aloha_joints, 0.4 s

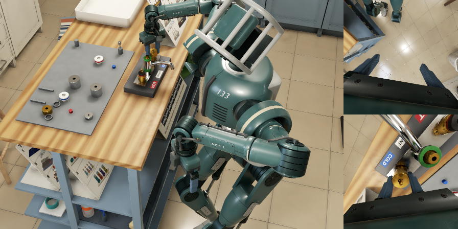R joints 86 135 -94 117 -91 83 -121, 120 -576 84, 0 0 -100, 98 21 0, 40. L joints -26 127 45 123 125 -82 53, 343 237 257, 0 0 -100, 0 100 0, 110. Torso joints 405. Base. Camera 768 1090 1485, -29 -64 -71, -91 41 0
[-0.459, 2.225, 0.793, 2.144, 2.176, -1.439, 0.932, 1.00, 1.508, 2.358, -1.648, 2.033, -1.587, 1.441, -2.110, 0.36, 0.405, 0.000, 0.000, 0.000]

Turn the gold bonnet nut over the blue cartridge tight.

[-0.472, 2.220, 0.792, 2.154, 2.161, -1.428, 0.940, 1.00, 1.548, 2.360, -1.679, 2.034, -1.622, 1.450, -1.213, 0.29, 0.411, 0.000, 0.000, 0.000]
